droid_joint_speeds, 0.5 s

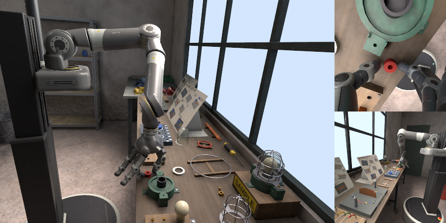R joints 3 78 -51 111 -74 -57 -106, 363 -346 24, -3 -1 -100, -98 -19 3, 36, tips 0 -32 175, 30 119 162, 0 27 177, -30 121 160. Torso joints 918. Base. Camera 149 -1012 531, 37 87 -32, 93 -37 6

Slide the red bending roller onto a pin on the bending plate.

[0.00, 0.00, 0.00, 0.00, 0.00, 0.00, 0.00, 0.85, 0.000, 0.012, 0.002, 0.000, 0.004, -0.004, 0.000, -0.014, 0.002, 0.000, 0.000, 0.000, 0.000, 0.000, 0.000, 0.000]
